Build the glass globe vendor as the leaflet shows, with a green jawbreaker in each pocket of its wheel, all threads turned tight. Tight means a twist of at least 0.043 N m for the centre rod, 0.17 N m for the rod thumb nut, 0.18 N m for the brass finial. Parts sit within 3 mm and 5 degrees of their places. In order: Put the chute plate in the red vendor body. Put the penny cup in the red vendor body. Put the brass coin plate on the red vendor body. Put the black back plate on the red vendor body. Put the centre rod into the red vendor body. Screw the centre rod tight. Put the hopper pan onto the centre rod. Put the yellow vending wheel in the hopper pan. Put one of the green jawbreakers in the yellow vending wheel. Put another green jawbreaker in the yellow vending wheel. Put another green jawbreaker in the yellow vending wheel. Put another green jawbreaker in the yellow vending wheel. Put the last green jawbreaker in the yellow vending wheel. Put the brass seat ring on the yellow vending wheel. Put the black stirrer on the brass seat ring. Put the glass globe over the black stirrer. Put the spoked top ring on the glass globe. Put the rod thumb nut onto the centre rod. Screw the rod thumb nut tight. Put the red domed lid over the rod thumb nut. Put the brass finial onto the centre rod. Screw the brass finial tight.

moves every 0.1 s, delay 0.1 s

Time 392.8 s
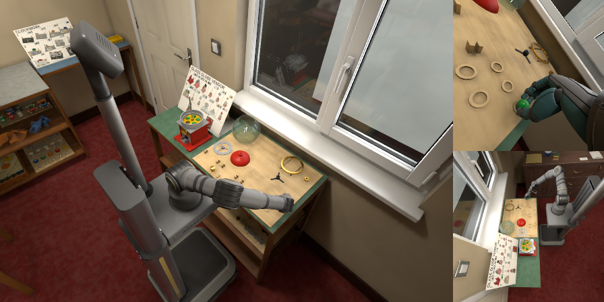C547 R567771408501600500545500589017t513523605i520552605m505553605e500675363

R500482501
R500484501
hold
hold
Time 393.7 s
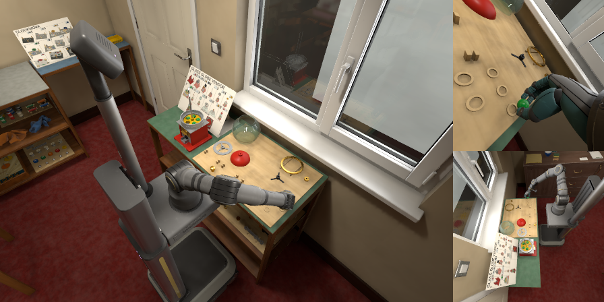C547 R568765409500600500545500589017t513523605i520552605m505553605e499672364

R511474539
R513465555500498500500
R511460568500497499500
R505461574500496499500
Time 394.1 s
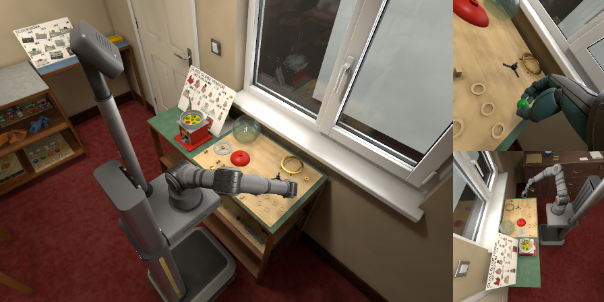C547 R571756423500600500543500590017t513523605i520552605m505553605e502667372

R493467577501494498500
R480474578501492497500
R465483575500489496500
R453490570500487496500
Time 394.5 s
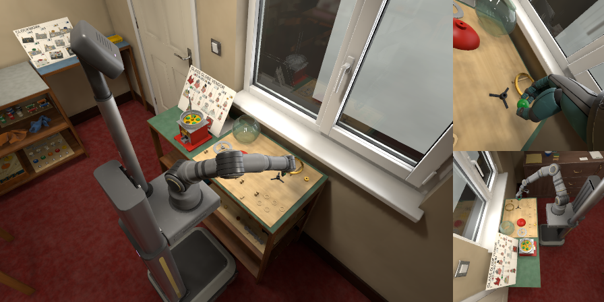C547 R567747447503600500536499593017t513523605i520552605m505553605e502661384

R444493566500485496500
R439493562500485496500
R436491560500484495500
R435489559500484495500
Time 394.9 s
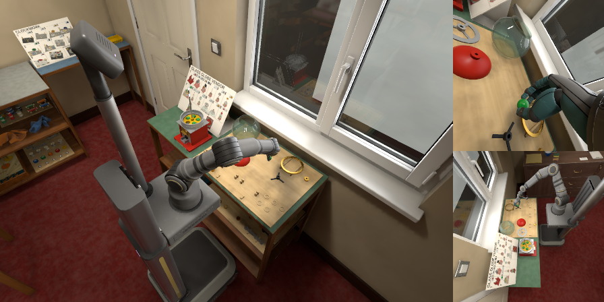C547 R549745468508600501520498598017t513523605i520552605m505553605e499655392

R434486558500484496500
R434484556500484496500
R432483554500484496500
R431483551500485496500
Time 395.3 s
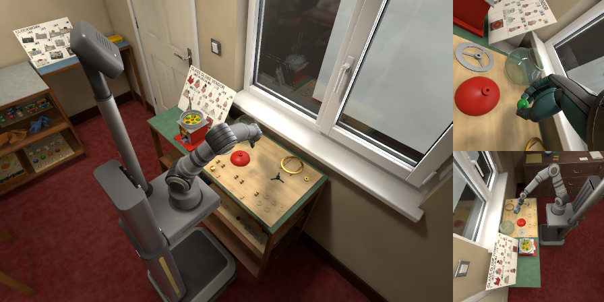C547 R528740486513599502503498600017t513523605i520552605m505553605e493650402

R428483548500486496500
R426483544500486496500
R424483540501487497500
R422484536501487497500
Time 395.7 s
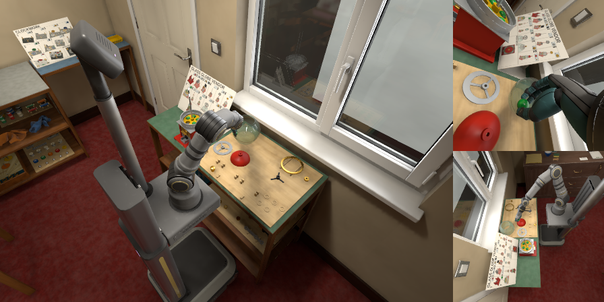C547 R505735501517598504487498599017t513523605i520552605m505553605e484645411

R419484531500488497500
R418484527500489497500
R416484523500489497500
R416485520500490498500
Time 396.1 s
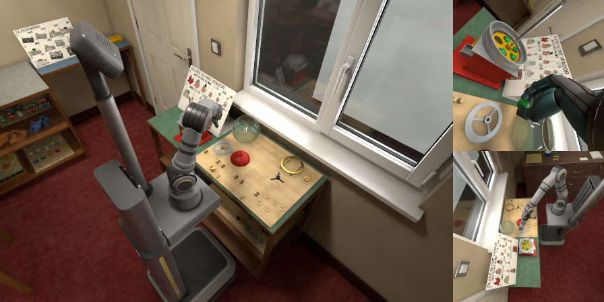C547 R479730511520598506475499597017t513523605i520552605m505553605e472642417

R417485519501490498500
R420486519501491498500t500509497i500496499m500497499
R431488521501492498500
R445492523500493498500
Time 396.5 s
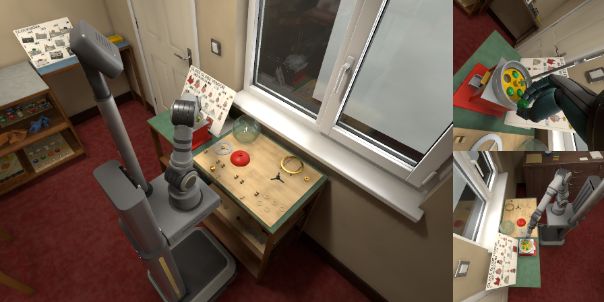C547 R454726517522597509465500594017t512524604i521552605m505553605e463641421

R463500525500495499500
R478510524500496499500
R490523518
R496532511
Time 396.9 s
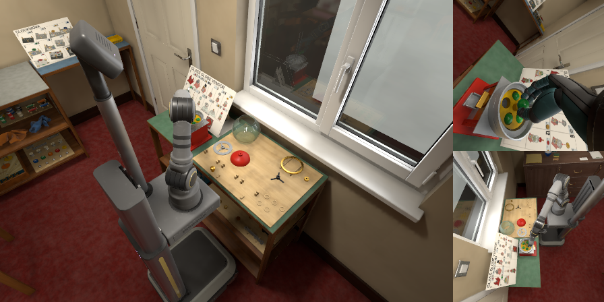C547 R445728525523597509461501592016t512524604i521552605m505554605e461644430

R499531505
R500523502
R501513500
hold
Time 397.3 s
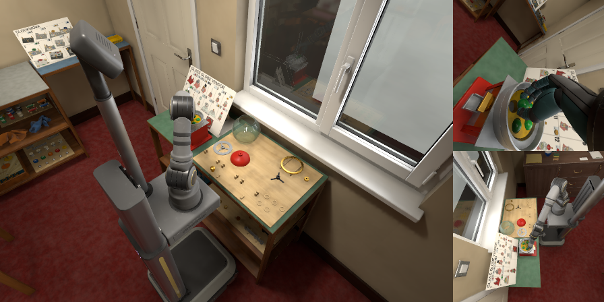C547 R444736526523597509460500592016t512524604i521552605m505554605e460647434

hold
hold
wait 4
Rt502508498m500496499
R502499499
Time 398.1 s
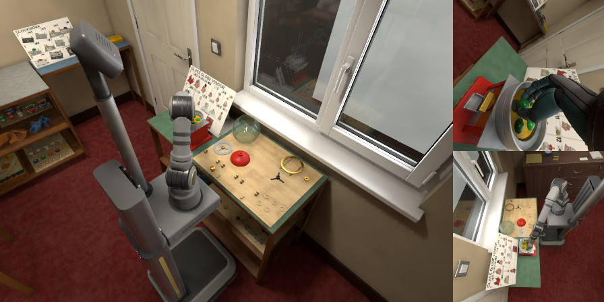C547 R444737526523597510460500592017t512524604i521552605m505554605e460647435

hold
hold
hold
R501501499
R501503498
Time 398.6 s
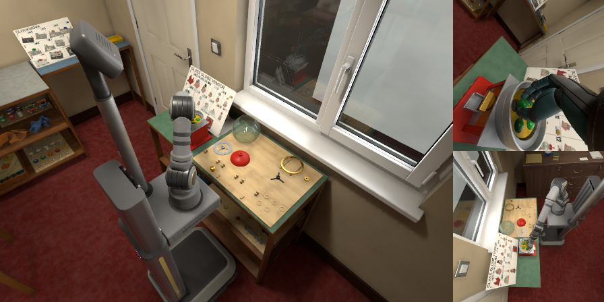C547 R444737526523597510460500592017t513524604i521552605m505553605e460647434

R501505498
R501507498
R500507498
R500506499
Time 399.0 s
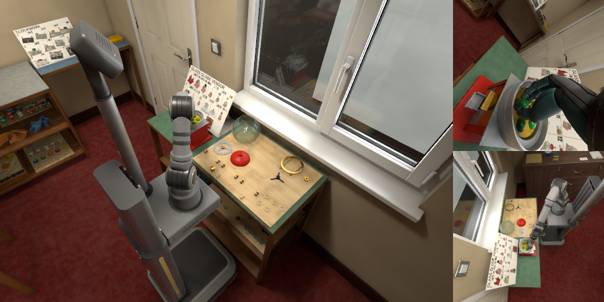C547 R444739525523597510460500592017t513524604i521552605m505553605e459647435

R501503499
hold
hold
hold
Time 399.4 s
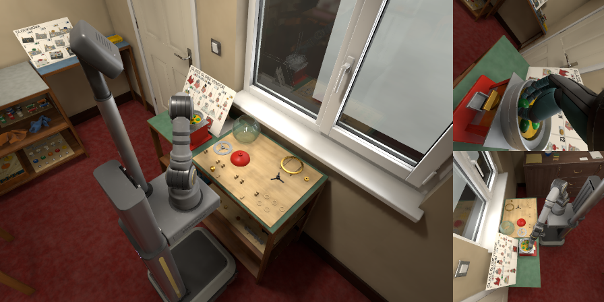C547 R444740525523597510460500592017t513524604i521552605m505553605e459647435

Rt500504499i499498499m500498499
Rt501500500i500499500m500499500
Rt500499500i500501500m500501500
Rt500499500i500502500m500502500
Rt500498500i500503500m500503500
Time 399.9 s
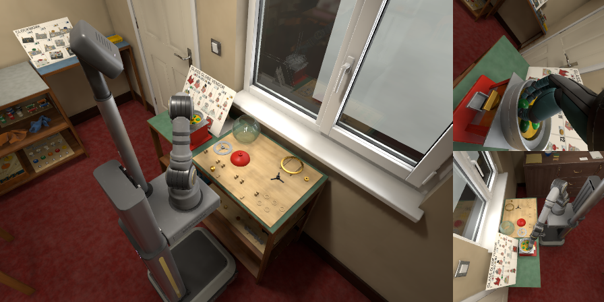C547 R444740525523597510460500592020t513522604i521554605m505555606e459647435

Rt500498500i500503500m500503500
Rt500498500i500503500m500503500
Rt500499500
Ri500501500
hold
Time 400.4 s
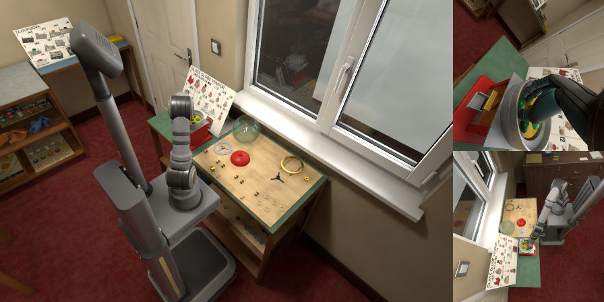C547 R444740525523597510460500592025t513520604i521557605m505558606e459647435

hold
hold
R501495500
R501489499
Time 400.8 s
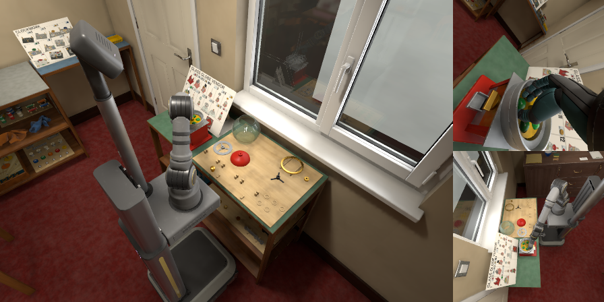C547 R444740525523597510460500592025t513520604i521557605m505558606e459647435

R502479496i500502500m500501500
R503472492500501501500t500498500i500504500m500503500
R507471483500502501500t500492500i499509500m500508500
R512475474500504502500t500487500i499513500m500513500
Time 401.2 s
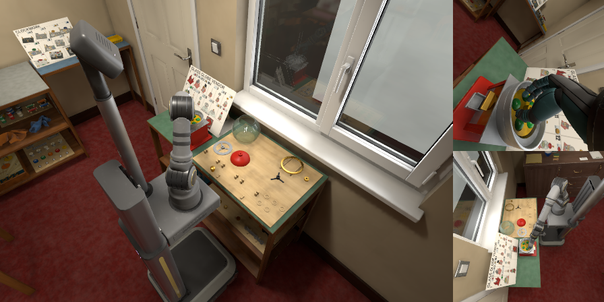C547 R445734524523597510461500592029t513519604i521560605m505560606e460645430

R522481470501506503500t500483500i499516500m500516500
R532486471501508504500t500485500i500514500m500514500
R545490480501511505500
R557492489501514506500
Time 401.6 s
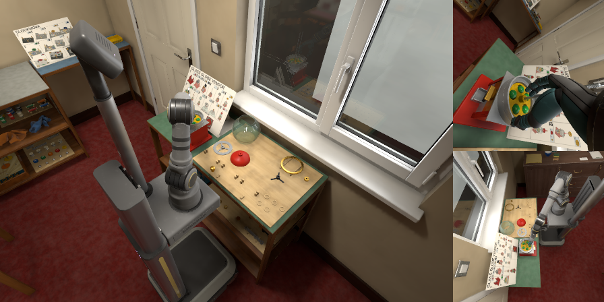C547 R451727515520597510467498594064t513501604i520578606m506578606e461641420

R569495499502517507500
R577497507502520508500i500501500
R582501511503523510500
R585504512503525511500
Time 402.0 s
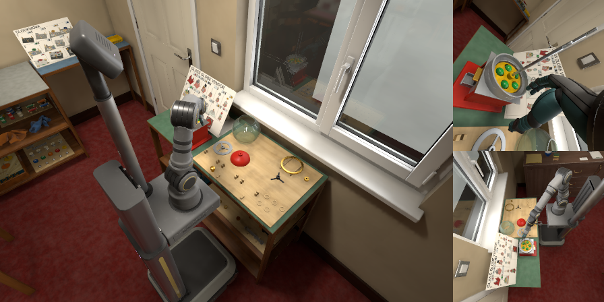C547 R472726515514599508485494599069t513498604i520580606m506580606e468641419

R586507509504527511500
R586509505504528511500
R586511498504529512500
R585511491504529512500
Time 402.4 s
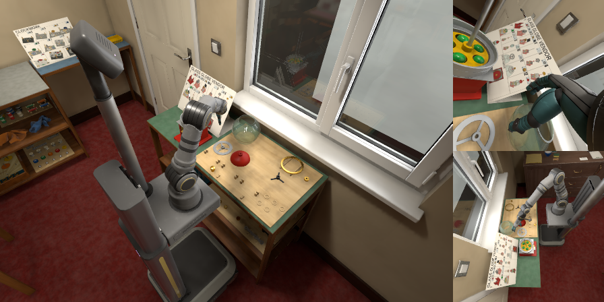C547 R498728518504599509516490598070t513498604i520581605m506580606e478645422

R584511482504529512500
R582511475504529512500
R579511466504528512500
R575512460503527511500
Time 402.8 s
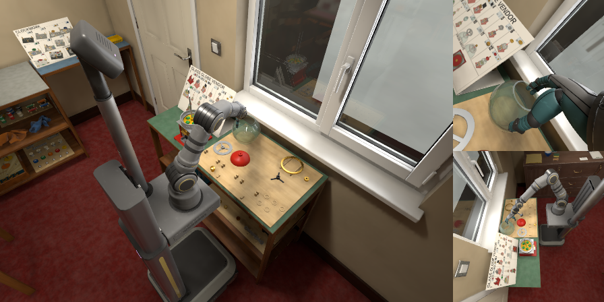C547 R525732513493599514547491588070t513498604i520581605m506580606e487649421

R571514454503525510500
R568516451503523509500
R566522450503520508500
R565526451502517507500
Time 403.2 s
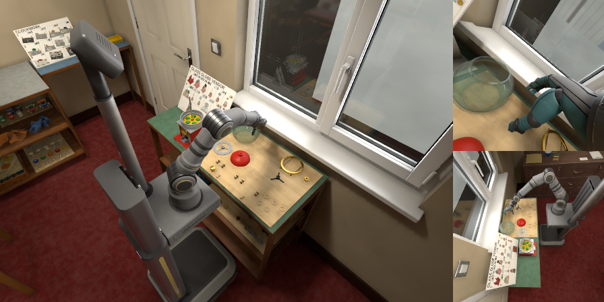C547 R549737497486597521572495570070t513498604i520581605m506580606e495653416

R564532454502514506500
R564536458501511504500
R565540463501508503500
R565542467501507502500
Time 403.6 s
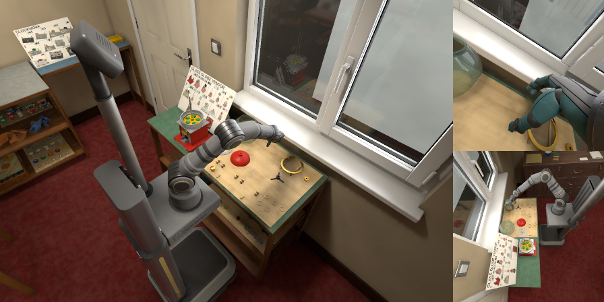C547 R567746485484596524580498560070t513498604i520581605m506580606e507664411

R561543472
R554541476500504501500
R539534484
R525525490
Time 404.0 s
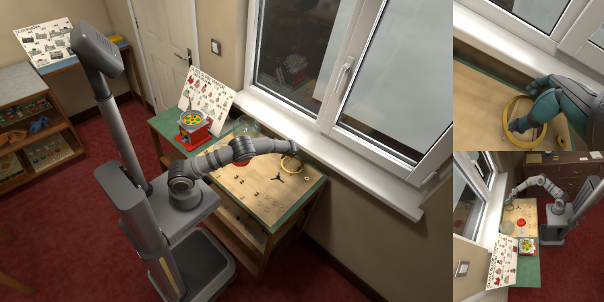C547 R586759476483595526583500556070t513498604i520581605m506580606e516680410

R512515496
hold
hold
hold
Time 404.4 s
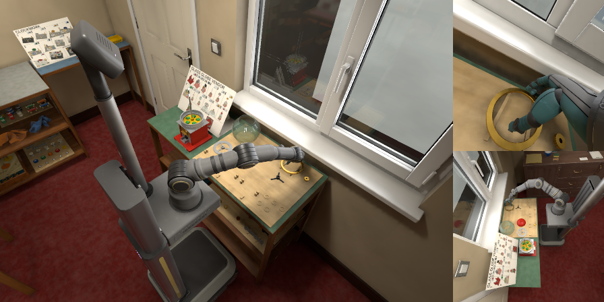C547 R590765474483595526583500555070t513498604i520581605m506580606e518685410

R500500500
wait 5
R499499501
hold
hold
hold
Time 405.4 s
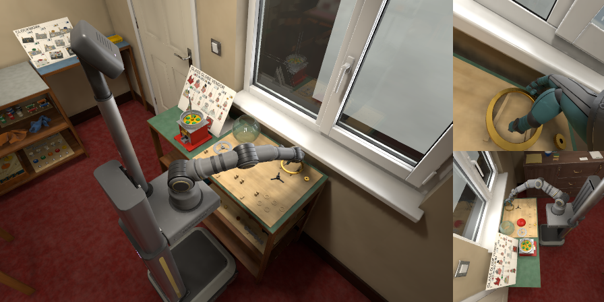C547 R590765474483595526583500555070t513498604i520581605m506580606e518685411

hold
R500503500
R500508500
R500515500
R499521500
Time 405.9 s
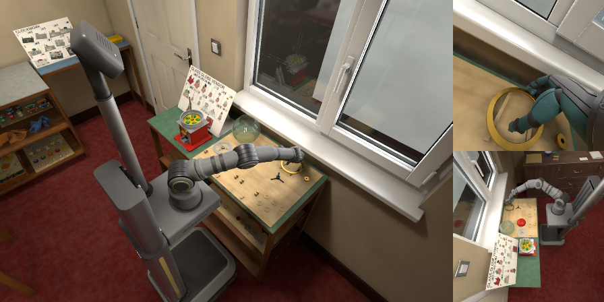C547 R590767474483595526583500555070t513498604i520581605m506580606e518686411

R499522501
R500520501501501500500
R500514500
R500508500
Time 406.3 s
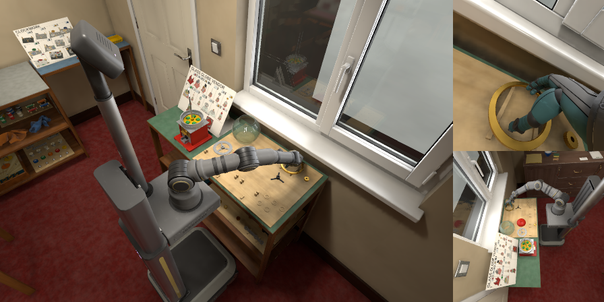C547 R590773474483595526584500555070t513498604i520581605m506580606e519691411

R500503500500500500500
hold
Rm500501499
hold
Rm499501500
hold
Rt500497500i500503500m500504500
Rt500492499i500506500m500511500
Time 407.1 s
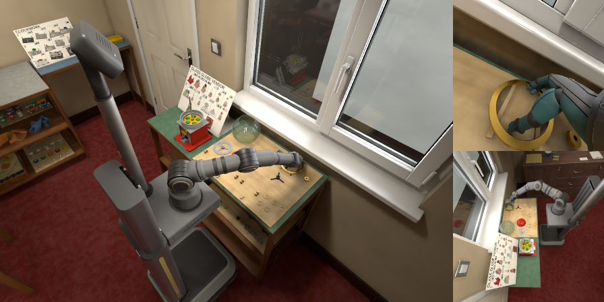C547 R590774474484595526584499555071t513497604i520582606m506580605e519691411

Rt500492499i500507499m500513500
Ri500505499m499512499
Rt500492498m499512498
Rt500489497i500503499m499511498
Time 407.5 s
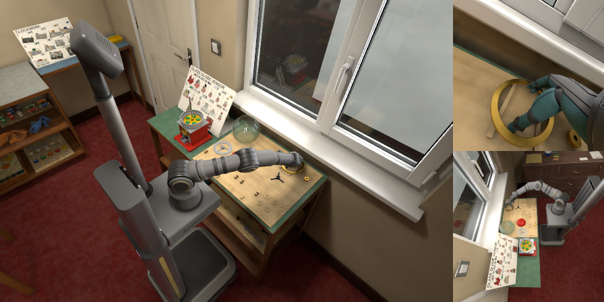C547 R590774474483595526584500555077t512498605i520587605m506586606e519691411

Rt501488496i500504499m499512497
Rt501486496
Rt501484495m498513497
Rt500483494i500504498m498513496
R500500500t501482493i500505498m498514496
R500499500t501480492
R500496500t501479492i501506498m498515496
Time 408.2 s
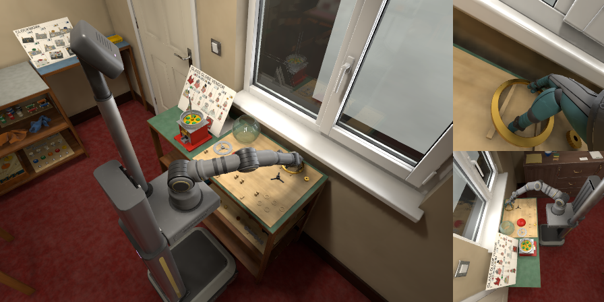C547 R590774474484595526584499555077t512497605i519587605m506586606e519691411

R500491500t502478490m498516495
R500487500t502476490i501507497
R500486500t502476489m499516495
R500488500t503477489i500502499m499518495
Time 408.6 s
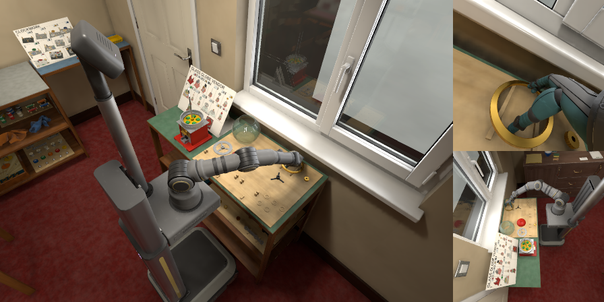C547 R590771474483595526584500555081t511494604i520591604m504585606e519689411

Rt503477489i500499500m500520494
Rt503477489m500522494
Rt504477489m500523494
Ri500502499m500524493
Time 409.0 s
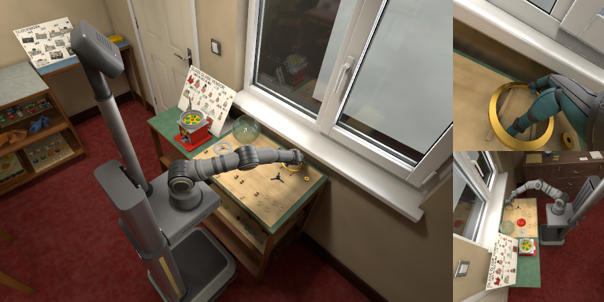C547 R590769475483595526584500555081t512492604i520587605m505584606e519688411

Rt504476488m500525492
Rm500526492
Rt504475488m500527492
Rm500529491
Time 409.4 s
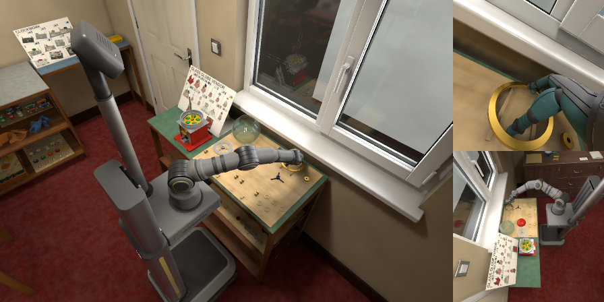C547 R590769475483595526584500555080t512492604i520586605m505584606e519688411

Rm500530490
Rm500530489
Rt504474487m500531489
Rm500532488
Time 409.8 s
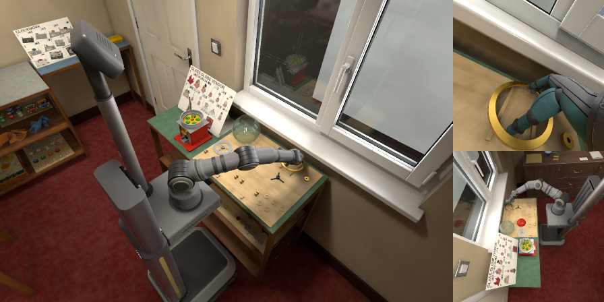C547 R590769475483595526584500555080t513493604i520586605m506584606e519688411

Rt504473487m499533488
Rt504473486m499534487
Rm499534486
Rt504471485m499534486
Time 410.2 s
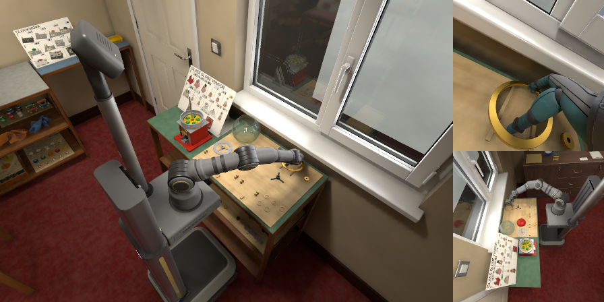C547 R590769475483595526584500555079t512494605i520586605m506585606e519688411

Rm498535485
Rt504470484
R497495501t504469484m498536484
R491490503t505468483m498536483
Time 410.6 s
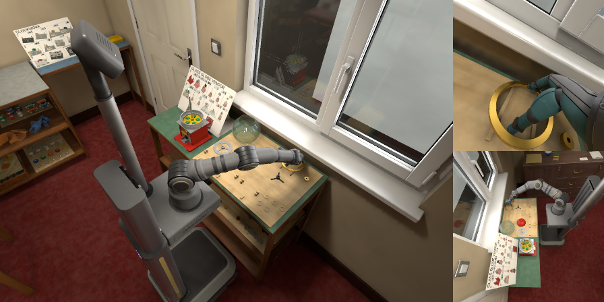C547 R590769475483595526584500555079t512495605i520586605m505586606e519687411

R479479508m499536483
R465466514
R453456521500499500500t505467482
R445451527
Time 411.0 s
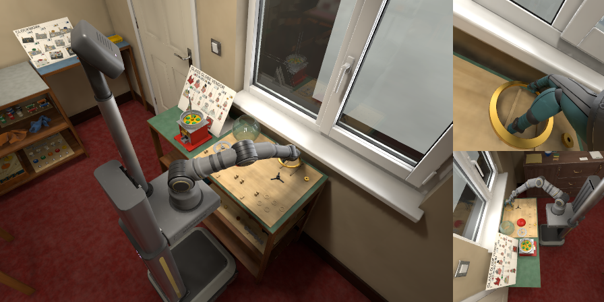C547 R581761479483595526584500555079t513494605i520586605m505586606e514676411

R441450532500498500500t505467481
R440451535t505467481
R440451538501498500500t505466480
R441452541501498500500
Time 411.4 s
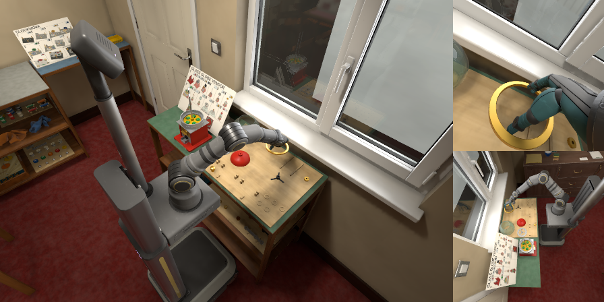C547 R563745489483595526583499556080t513494604i520587605m505585606e502659415

R441452543501498499500t505466479
R442453545501497499500t506466480
R442453545m498537484
R442453545501497500500
